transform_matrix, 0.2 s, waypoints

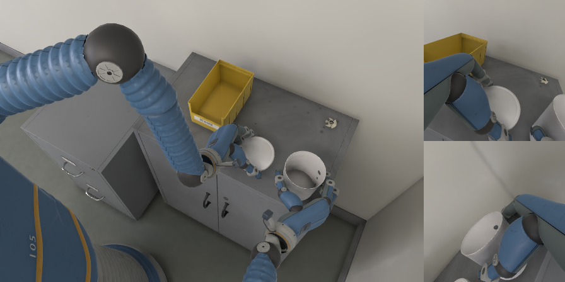R 889 80 80, 26 90 -34, 96 -28 0, 110, tips 29 3 198, 37 138 200, 7 140 199, -22 136 194. L 767 215 67, 65 -12 -75, -19 -98 -1, 93, tips 27 8 198, 27 -151 202, 11 -72 101, -19 -69 90. Camera 512 -281 1118, 11 48 -87, 96 -26 -3
right matrix: 0.097 0.960 0.264 0.889 0.329 -0.281 0.901 0.080 0.939 -0.001 -0.343 0.080; gripper: 0.110; thumb: 0.029 0.003 0.198; index: 0.037 0.138 0.200; middle: 0.007 0.140 0.199; ring: -0.022 0.136 0.194
left matrix: 0.734 -0.187 0.653 0.767 -0.147 -0.982 -0.116 0.215 0.663 -0.011 -0.749 0.067; gripper: 0.093; thumb: 0.027 0.008 0.198; index: 0.027 -0.151 0.202; middle: 0.011 -0.072 0.101; ring: -0.019 -0.069 0.090

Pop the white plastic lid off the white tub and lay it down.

right matrix: 0.096 0.960 0.261 0.889 0.328 -0.278 0.903 0.080 0.940 -0.001 -0.341 0.080; gripper: 0.096; thumb: 0.028 0.033 0.198; index: 0.037 0.123 0.199; middle: 0.008 0.132 0.199; ring: -0.022 0.133 0.194
left matrix: 0.731 -0.183 0.657 0.770 -0.135 -0.983 -0.123 0.212 0.668 0.001 -0.744 0.029; gripper: 0.078; thumb: 0.027 -0.024 0.201; index: 0.027 -0.129 0.205
